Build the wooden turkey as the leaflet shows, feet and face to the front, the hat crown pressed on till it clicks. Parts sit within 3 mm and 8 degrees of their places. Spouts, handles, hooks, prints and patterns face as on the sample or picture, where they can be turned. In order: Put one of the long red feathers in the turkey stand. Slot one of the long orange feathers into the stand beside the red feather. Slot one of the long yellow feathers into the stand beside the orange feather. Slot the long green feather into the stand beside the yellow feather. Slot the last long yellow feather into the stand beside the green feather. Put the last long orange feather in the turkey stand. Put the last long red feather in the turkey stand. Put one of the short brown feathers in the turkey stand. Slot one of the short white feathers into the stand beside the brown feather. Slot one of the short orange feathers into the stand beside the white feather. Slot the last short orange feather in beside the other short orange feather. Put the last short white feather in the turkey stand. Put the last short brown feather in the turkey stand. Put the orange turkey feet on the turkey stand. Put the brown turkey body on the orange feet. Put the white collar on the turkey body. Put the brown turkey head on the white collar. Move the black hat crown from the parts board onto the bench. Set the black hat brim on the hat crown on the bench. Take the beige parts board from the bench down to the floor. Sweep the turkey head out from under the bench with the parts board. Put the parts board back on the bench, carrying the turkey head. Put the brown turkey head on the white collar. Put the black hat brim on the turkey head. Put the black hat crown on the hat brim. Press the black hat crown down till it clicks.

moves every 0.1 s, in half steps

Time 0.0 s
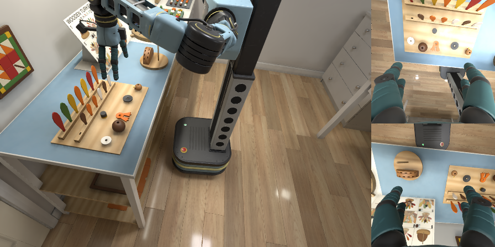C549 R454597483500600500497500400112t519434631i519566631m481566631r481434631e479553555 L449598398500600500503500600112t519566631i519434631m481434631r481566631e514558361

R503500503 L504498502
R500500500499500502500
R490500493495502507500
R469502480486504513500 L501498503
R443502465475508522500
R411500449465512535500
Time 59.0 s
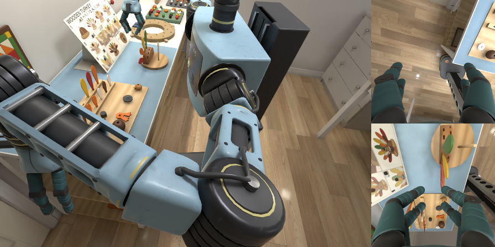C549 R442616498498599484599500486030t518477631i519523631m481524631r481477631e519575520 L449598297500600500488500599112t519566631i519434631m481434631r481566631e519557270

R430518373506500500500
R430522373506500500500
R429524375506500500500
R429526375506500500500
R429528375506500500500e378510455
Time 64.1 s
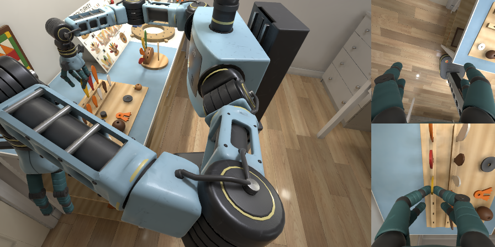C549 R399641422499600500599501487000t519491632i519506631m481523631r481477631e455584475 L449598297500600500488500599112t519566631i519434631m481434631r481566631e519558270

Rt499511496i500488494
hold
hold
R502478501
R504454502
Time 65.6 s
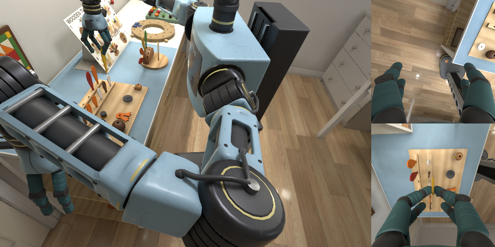C549 R422609438497600491599502486000t518492631i519507631m481523631r481477631e471574501 L449598297500600500488500599112t519566631i519434631m481434631r481566631e519558270

R552476648487500499500
R545480651489500500500
R539484653489500500500
R532486655489500500500
R530488656489500500500
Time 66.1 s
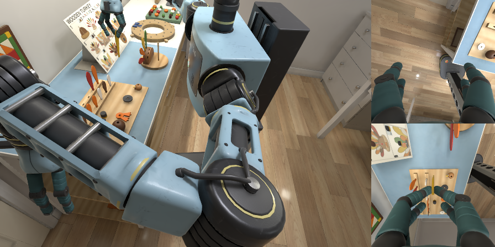C549 R431605470497598482599500486000t518492631i519507631m481523631r481477631e494575515 L449598297500600500488500599112t519566631i519434631m481434631r481566631e519558270

R527490657491500501500
R527490657491498501500
R527490657491500501500
R529492658490500502500
R531492657490500502500
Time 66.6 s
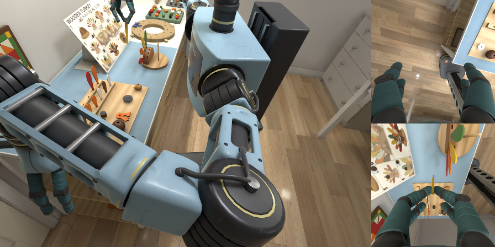C549 R435603497497597475599500486000t518492631i519507631m481523631r481477631e509574519 L449598297500600500488500599112t519566631i519434631m481434631r481566631e519557270

R536494656490500502500
R542494652491500501500
R550496649491500501500
R562498641491500501500e509504504
R576510617491500501500e525508502
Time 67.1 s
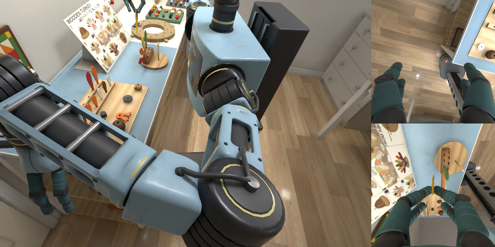C549 R444602529496594467599500487000t518492631i519507631m481523631r481477631e514574520 L449598297500600500488500599112t519566631i519434631m481434631r481566631e519557270

R587528587491500501500
R579562544
R561590510496500500500
R536596487
R518584477
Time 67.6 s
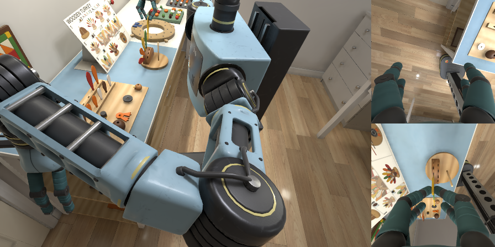C549 R456615536495593463599500487000t518492631i519507631m481523631r481477631e524575520 L449598297500600500488500599112t519566631i519434631m481434631r481566631e519557270

R508554482
hold
hold
hold
hold
hold
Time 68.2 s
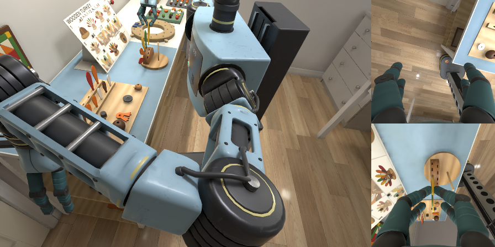C549 R457621534495593463599499487000t518492631i519507631m481523631r481477631e527576520 L449598297500600500488500599112t519566631i519434631m481434631r481566631e519557270

hold
hold
R502498496
hold
R502498496
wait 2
R499502497501500503500
R496504498
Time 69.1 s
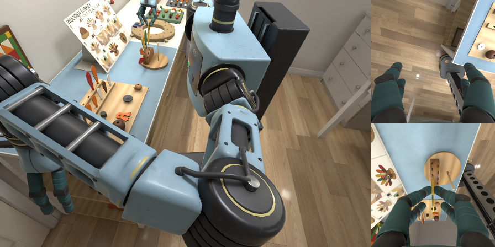C549 R457621534495593463599500486000t518492631i519507631m481523631r481477631e527576520 L449598297500600500488500599112t519566631i519434631m481434631r481566631e519557270

R496504498
hold
R501500498
hold
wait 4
R503500499
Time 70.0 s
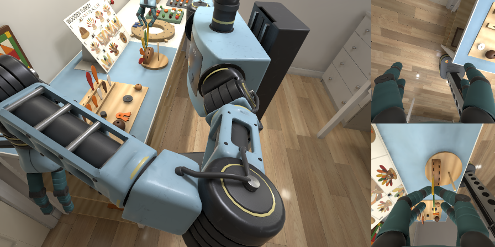C549 R456621534494593463599501486000t518492631i519507631m481523631r481477631e527576520 L449598297500600500488500599112t519566631i519434631m481434631r481566631e519557270

R503504497
R502508494
R502512494
R500512494
R500514494
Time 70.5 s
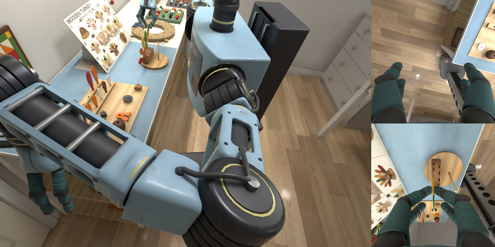C549 R456623533494593463599501487000t518492631i519507631m481523631r481477631e528576520 L449598297500600500488500599112t519566631i519434631m481434631r481566631e519557270

R501512492
R501512492
R500512494
R502512494
R502512494
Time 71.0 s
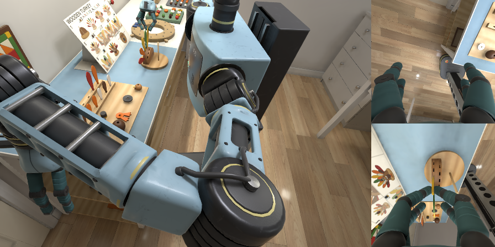C549 R456626532494593463599501487000t518492631i519507631m481523631r481477631e528576519 L449598297500600500488500599112t519566631i519434631m481434631r481566631e519557270

R502508494
hold
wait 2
R503502499t500501499i500499499
R501504498t500499500i500501500
R503502499t500498500i500502500m500502500r500498500
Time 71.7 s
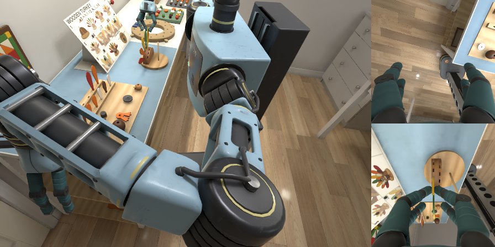C549 R456627531494593463599501486001t518491631i519509631m481523631r481477631e528576519 L449598297500600500488500599112t519566631i519434631m481434631r481566631e519557270

R502496501t500496500i500503500m500505500r500495500
R503476508t500484500i500515500m500510500r500490500e497506501
R503456512t500486500m500506500r500494500
R492442503502500501500i500510500m500500499r500500499
R477438484504500500500t500498499m500494500r500506500
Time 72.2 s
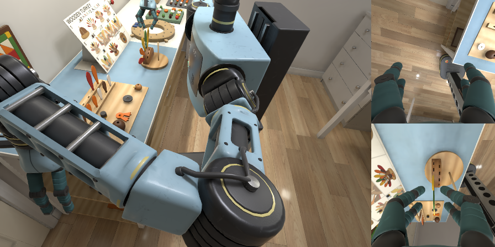C549 R456622533494593463599501486029t518477632i519522632m481530631r481470631e528576520 L449598297500600500488500599112t519566631i519434631m481434631r481566631e519557270

R452444449509500499500m500493500r500507500
R433454417512500498500
R420468392513500499500
R414480379514500497500
R416494375516500498500
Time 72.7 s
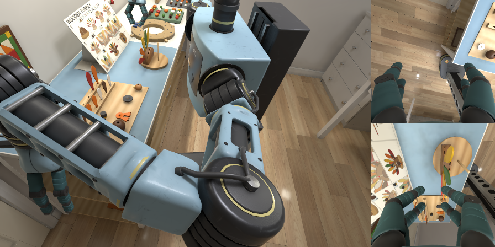C549 R443614518495596471599501486030t518477631i519523632m481524631r481477631e519575520 L449598297500600500488500599112t519566631i519434631m481434631r481566631e519557270

R418506370514500497500
R423518370515500500500
R427530369513500499500
R432540369513500499500
R434546368513500499500
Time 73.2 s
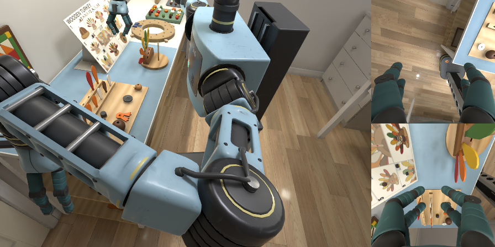C549 R429617496497598480599500487030t518477631i519523632m481523631r481477631e503576518 L449598297500600500488500599112t519566631i519434631m481434631r481566631e519557270

R434546368515500500500e396506465 Le500498500
R434544368515500500500
R430536368515502500500
R430532368515502500500
R429528370515500500500
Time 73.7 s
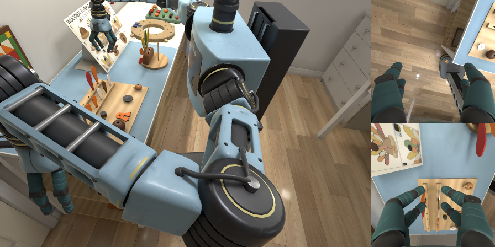C549 R415626470499600491599500486030t518477631i519523632m481523631r481477631e481578509 L449598297500600500488500599112t519566631i519434631m481434631r481566631e519557270

R431526375513500499500
R442526395512500498500
R457526421509500499500
R475520452
hold
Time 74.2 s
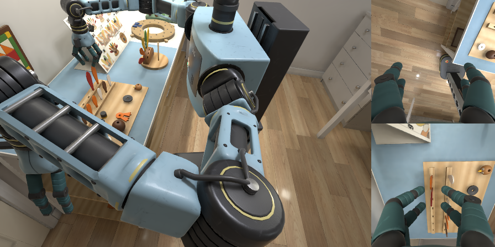C549 R403631449500600499599499486030t518477631i519523632m481523631r481477631e465579494 L449598297500600500488500599112t519566631i519434631m481434631r481566631e519557270

hold
hold
hold
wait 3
R503498503
hold
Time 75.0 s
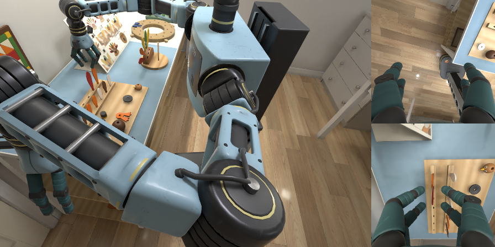C549 R402632448500600500599500486030t518477631i519523632m481523631r481477631e464580493 L449598297500600500488500599112t519566631i519434631m481434631r481566631e519557270

hold
hold
hold
R504518502
R504534500502500501500
R504548500
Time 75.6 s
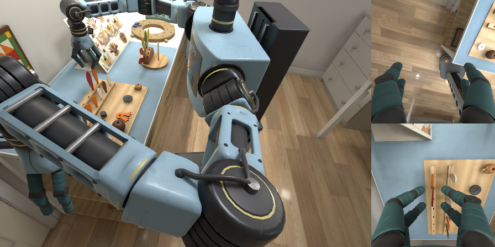C549 R402633448500600500599500486030t518477631i519523632m481523631r481477631e464580493 L449598297500600500488500599112t519566631i519434631m481434631r481566631e519557270

R504546500
R504534502
R504518502500500500500
hold
R502502501
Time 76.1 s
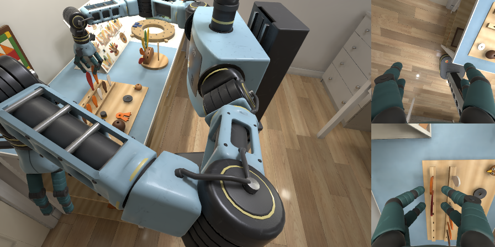C549 R402641448500600500599500486030t518477631i519523632m481523631r481477631e465582493 L449598297500600500488500599112t519566631i519434631m481434631r481566631e519557270

hold
hold
Rt500507500i500492499
Rt500517500i500489500
Rt500515500i500489500
Ri500489499
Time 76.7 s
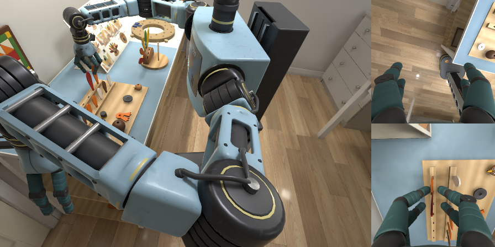C549 R402641448500600500599500486008t518490631i519514632m481523631r481477631e464583493 L449598297500600500488500599112t519566631i519434631m481434631r481566631e519557270

hold
hold
Rt500502499i500492498
Rt500503498i500490496
Rt500504498i500488495
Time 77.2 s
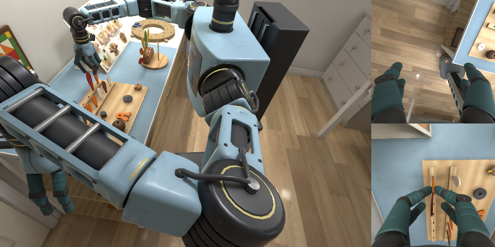C549 R402641448500600500599500486000t518492631i519508631m481523631r481477631e464583493 L449598297500600500488500599112t519566631i519434631m481434631r481566631e519557270

Rt501505497i500487494
Rt501507497i500486493
Rt501509497
hold
hold
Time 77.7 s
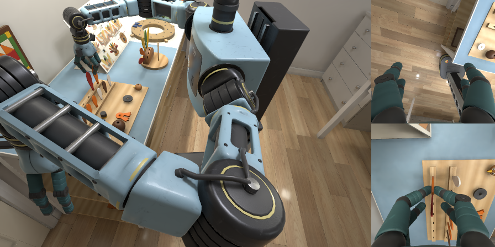C549 R402641448500600500599500486000t519492631i519507631m481523631r481477631e464583493 L449598297500600500488500599112t519566631i519434631m481434631r481566631e519557270

R502478501
R505458504
R512442518493500501500
R520440539486500503500
R539450573475500502500
